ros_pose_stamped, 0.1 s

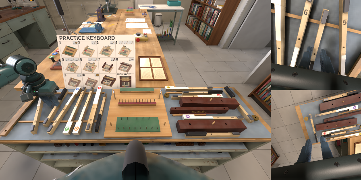R 433 -494 314, 1 0 -100, -1 100 0, 24. L 452 389 60, 0 -1 -100, 0 100 -1, 23. Base. Head 0 45. Camera 111 0 487, 71 0 -70, 0 -100 0
right_pose: {position: {x: 0.4330, y: -0.4938, z: 0.3135}, orientation: {x: -0.005, y: 1.000, z: 0.000, w: 0.003}}
right_gripper: {position: 0.0235}
left_pose: {position: {x: 0.4517, y: 0.3890, z: 0.0603}, orientation: {x: 0.002, y: -1.000, z: 0.003, w: 0.002}}
left_gripper: {position: 0.0234}
base: {forward: 0.0000, left: 0.0000, turn_left: 0.000}
head: {pan: 0.001, tilt: 0.780}

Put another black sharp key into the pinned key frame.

right_pose: {position: {x: 0.4340, y: -0.5072, z: 0.2549}, orientation: {x: -0.005, y: 1.000, z: -0.002, w: 0.004}}
left_pose: {position: {x: 0.4517, y: 0.3890, z: 0.0607}, orientation: {x: 0.002, y: -1.000, z: 0.003, w: 0.001}}
base: {forward: -0.0001, left: -0.0001, turn_left: 0.000}
head: {pan: 0.002, tilt: 0.780}
